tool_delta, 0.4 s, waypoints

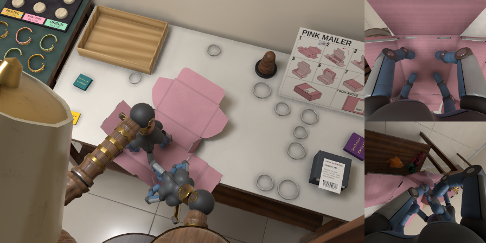R -97 1445 425, -50 71 50, -51 -70 50, 14, tips 0 0 178, 34 0 132, 0 34 132, -34 0 132. L -143 1480 557, 0 100 -1, -17 1 98, 77, tips 0 48 179, 48 0 179, 0 -49 179, -47 0 179. Base. Camera 2301, -1 91 41, 100 1 0

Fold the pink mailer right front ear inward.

R507499511500500500497t500503498i500500500m500500500r500500500 L500500511499499499485t500500501i498501500m499506500r499501501 B500501500
